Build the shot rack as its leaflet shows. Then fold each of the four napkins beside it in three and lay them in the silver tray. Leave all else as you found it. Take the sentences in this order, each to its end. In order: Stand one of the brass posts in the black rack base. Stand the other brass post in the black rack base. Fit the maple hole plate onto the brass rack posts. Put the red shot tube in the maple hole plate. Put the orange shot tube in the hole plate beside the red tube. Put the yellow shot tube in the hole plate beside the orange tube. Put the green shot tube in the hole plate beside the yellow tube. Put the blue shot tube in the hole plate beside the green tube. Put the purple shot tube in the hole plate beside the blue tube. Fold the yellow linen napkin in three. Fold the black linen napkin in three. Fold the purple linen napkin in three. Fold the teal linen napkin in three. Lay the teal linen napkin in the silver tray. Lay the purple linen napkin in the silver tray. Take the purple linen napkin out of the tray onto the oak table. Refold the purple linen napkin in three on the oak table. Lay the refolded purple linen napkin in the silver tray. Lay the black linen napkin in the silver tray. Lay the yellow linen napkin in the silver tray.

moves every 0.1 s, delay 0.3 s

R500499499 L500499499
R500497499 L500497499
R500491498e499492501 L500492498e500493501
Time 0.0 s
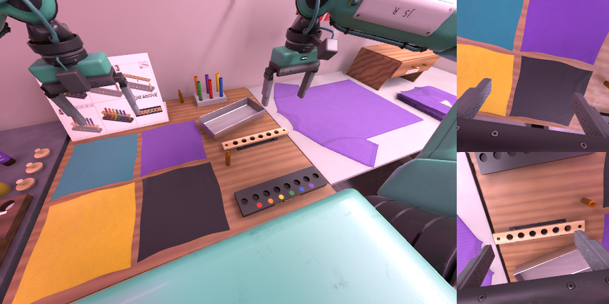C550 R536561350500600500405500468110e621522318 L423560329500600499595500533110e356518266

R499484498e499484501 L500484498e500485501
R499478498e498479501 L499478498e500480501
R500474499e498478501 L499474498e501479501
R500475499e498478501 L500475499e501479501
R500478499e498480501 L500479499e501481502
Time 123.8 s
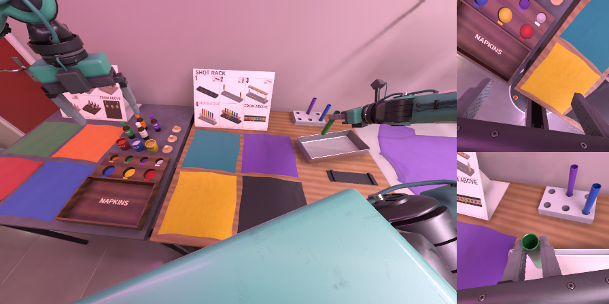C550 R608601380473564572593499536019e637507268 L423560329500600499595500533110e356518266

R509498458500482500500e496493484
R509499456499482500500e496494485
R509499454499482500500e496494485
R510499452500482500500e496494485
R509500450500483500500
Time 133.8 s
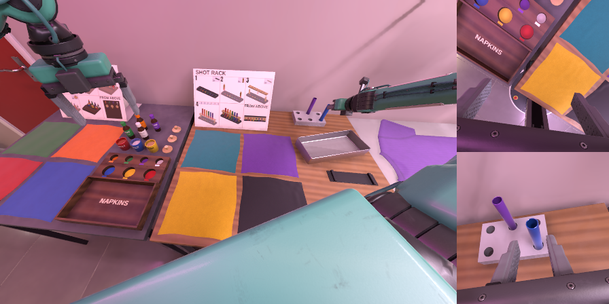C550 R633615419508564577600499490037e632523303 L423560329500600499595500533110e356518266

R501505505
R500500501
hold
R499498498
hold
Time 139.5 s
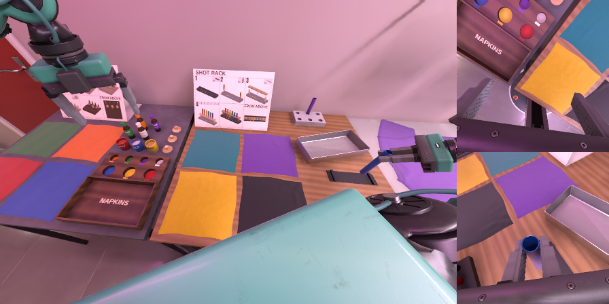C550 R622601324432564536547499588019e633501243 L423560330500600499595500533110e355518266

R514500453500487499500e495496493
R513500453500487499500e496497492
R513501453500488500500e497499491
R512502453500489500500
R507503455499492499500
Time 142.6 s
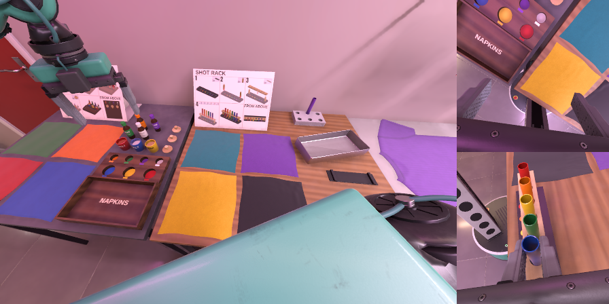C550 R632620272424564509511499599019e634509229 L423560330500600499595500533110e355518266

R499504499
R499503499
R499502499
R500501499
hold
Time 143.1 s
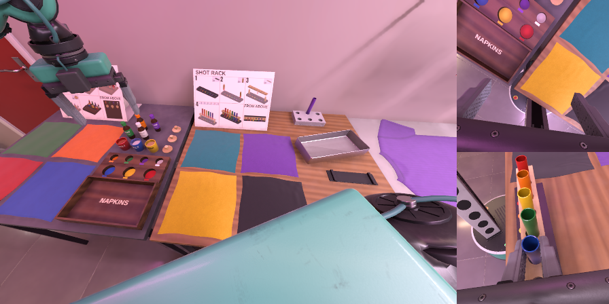C550 R632623272424564509511499599019e636511230 L423560330500600499595500533110e355518267

hold
R500500499501500500518
hold
R499500499500500499500
hold
hold
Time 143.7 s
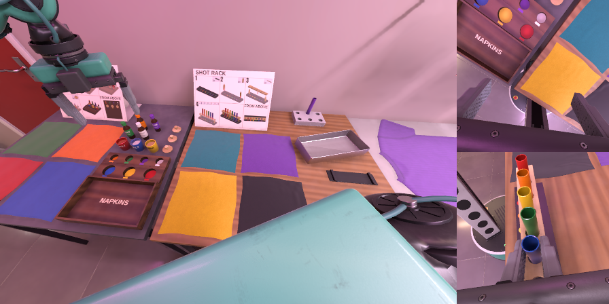C550 R632624272424564509511499599031e636512230 L423560330500600499595500533110e356518267

hold
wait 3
R500500499
hold
hold
hold
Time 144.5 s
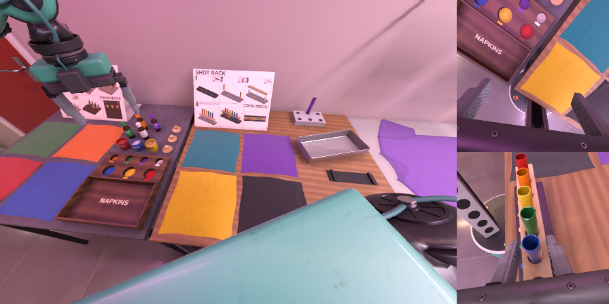C550 R632624272424565509511499599037e636512230 L423560330500600499595500533110e355518267

R503494499
R507488499
R513481498e496491501
R517476501e496490503
R517475514e498493507
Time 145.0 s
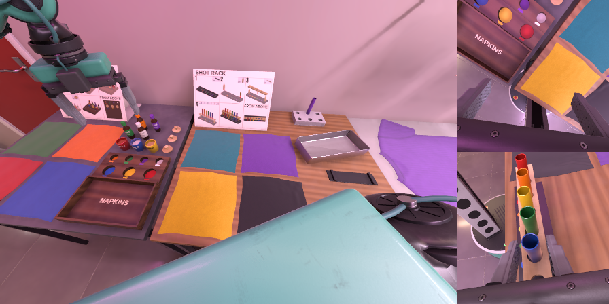C550 R633622272424565509511499599037e636511230 L423560330500600499595500533110e355518266

R514478528e501497513
R510482537
R505485542500501501500
R498487543500504501500
R492489544500507500500
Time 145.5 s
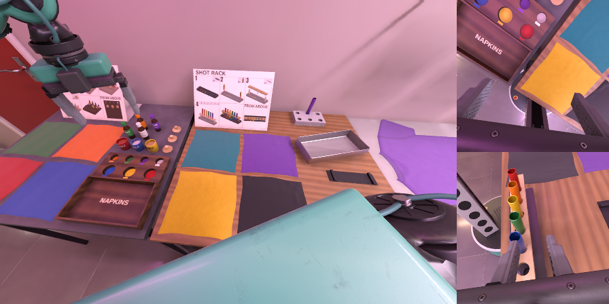C550 R642611281424565509511499599037e635507233 L423560330500600499595500533110e355518267

R485491543501510500500e500496511
R481493542501513500500
R479494541500514500500
R478494541500514500500
R478494542500514500500
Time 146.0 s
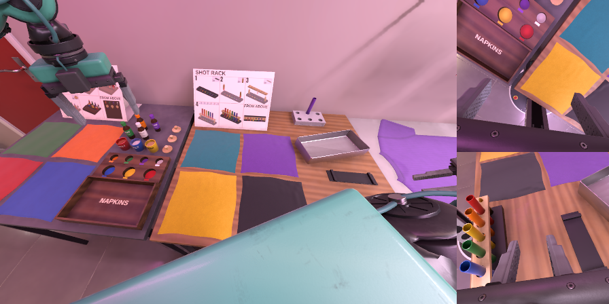C550 R639605305426564518522499597037e636508241 L423560330500600499595500533110e355518266

R479495542500515500500
R481495543500515500500e500498511
R483495543500515500500e501499514
R485497544501516500500e502501515
R486498545501516500500
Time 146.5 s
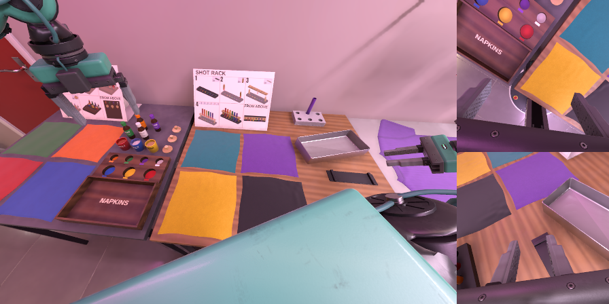C550 R628603329432564536547500588037e636506244 L423560330500600499595500533110e355518266

R488498545500516500500
R491498545500517499500
R492500546500517499500
R494501546501517500500
R496501546501517500500
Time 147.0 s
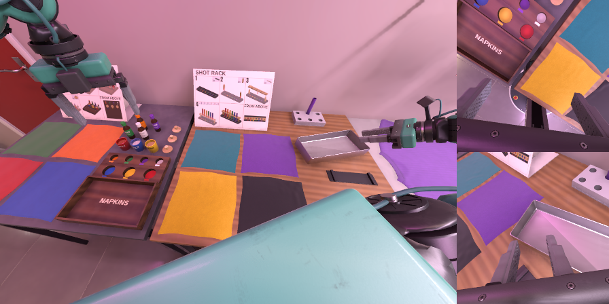C550 R622602354445564553570501571037e637507253 L423560329500600499595500533110e355518266

R497501546500517499500
R497501546500518499500
R497501546501518499500
R497501545501517500500
R498501545501517500500
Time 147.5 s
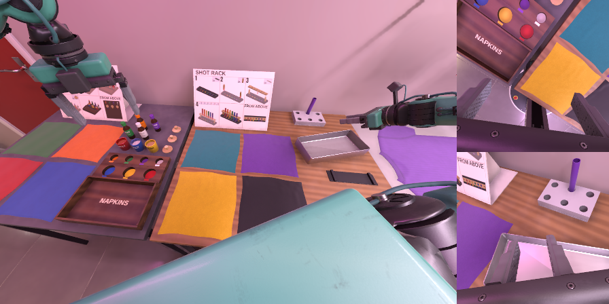C550 R619602380464565567588500547037e638510267 L423560329500600499595500533110e355518266

R498502545500518499500
R498502545500517499500
R498504544501516499500
R499507544501515499500
R501512542501513499500e477513546
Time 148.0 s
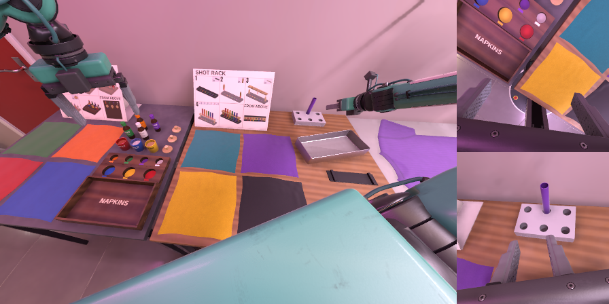C550 R618604406487565575599500516037e633510289 L423560329500600499595501533110e355518266

R501517540501510498500e479521543
R503522538501508498500
R504525536501505499500
R503524531501503499500
R502520525
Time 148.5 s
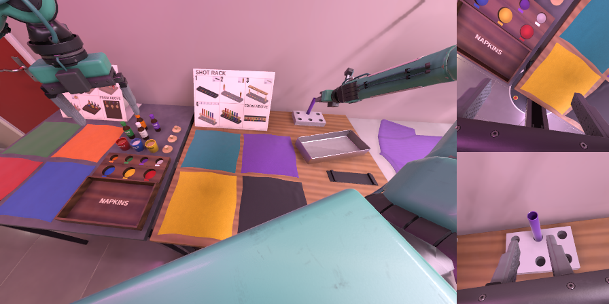C550 R619610430506564577600499493037e621514313 L423560329500600499595500533110e356518266

R501514518
R501509511
R501504505
hold
hold
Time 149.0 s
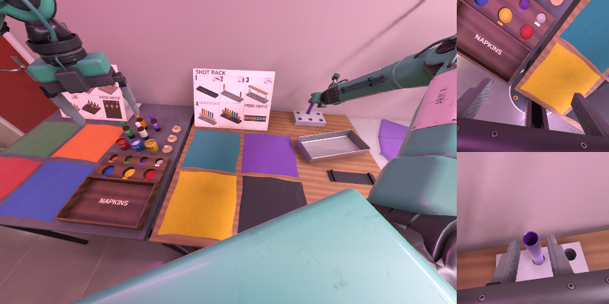C550 R621621444510563577599498489037e613527328 L423560329500600499595500533110e356518265

hold
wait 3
R499497498
hold
hold
hold
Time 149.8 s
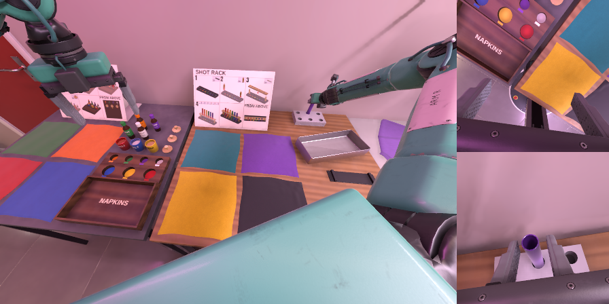C550 R621622445510563577599498489037e612529330 L423560329500600499595500533110e356518265

R500499499500500500496
hold
hold
R499498498500500500496
hold
R499498499500500500496
